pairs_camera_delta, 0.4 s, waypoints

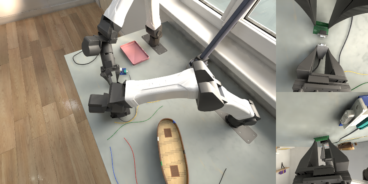R -124 -46 648, 15 94 30, 97 -20 13, 35. L -96 15 616, -11 6 99, 98 -18 12, 30. Camera 558, 2 -50 -87

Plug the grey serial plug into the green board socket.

R: rotation rx=+0.0 ry=+0.2 rz=+0.1 grip=-5 | L: position x=-6 y=-4 z=+2 rotation rx=-0.1 ry=-1.0 rz=-1.6 grip=-5
